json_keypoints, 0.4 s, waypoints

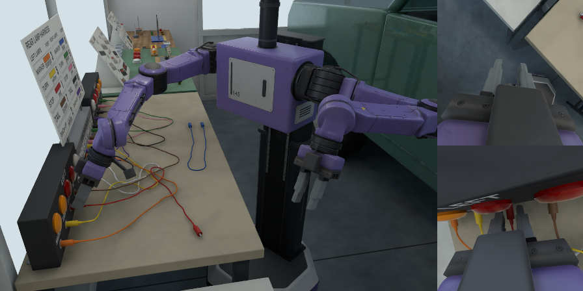R 740 -55 47, 53 -12 -84, -55 -81 -23, 24. L 400 410 118, 42 0 -91, 0 -100 0, 30. Base. Camera 1032 766 626, -62 -63 -46, -71 70 0
{"right": {"points": [677.1, -41.2, 147.7, 752.3, -37.7, 51.8, 728.5, -72.8, 41.8]}, "left": {"points": [349.8, 410.5, 226.9, 400.1, 385.2, 118.0, 400.1, 435.3, 117.9]}, "base": [0.0, 0.0, 0.000]}

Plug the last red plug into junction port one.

{"right": {"points": [657.3, -43.3, 167.5, 732.0, -39.3, 71.2, 708.6, -74.6, 61.4]}, "left": {"points": [371.7, 390.0, 225.5, 420.0, 367.5, 114.8, 415.4, 420.3, 114.7]}, "base": [-0.1, 0.0, 0.000]}
